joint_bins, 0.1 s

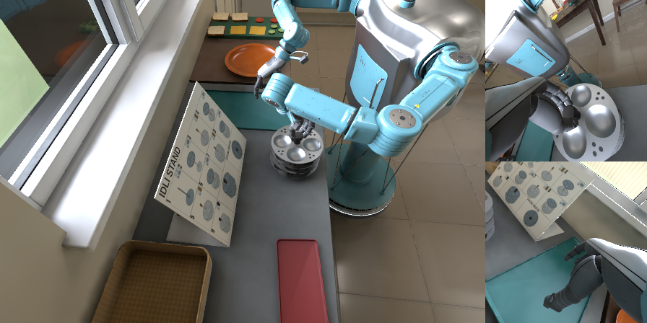R joints 100 36 -94 123 48 -79 97, 508 -72 106, 1 17 -99, 100 -2 1, 52, tips 18 -4 123, 21 93 125, 6 34 76. L joints 103 35 -85 80 119 -107 -109, 493 200 150, 10 3 -99, 93 35 10, 24, tips 15 -28 124, 24 -66 125, 6 -66 124. Torso joints 209. Base. Camera 780 745 810, -11 -59 -80, -97 23 -3

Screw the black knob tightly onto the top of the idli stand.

128 128 128 128 128 128 128 137 128 128 128 128 128 128 128 128 128 141 122 108 128 131 127 96 23 128 128 128 128 128 128 128 128 128 127 128 128 128
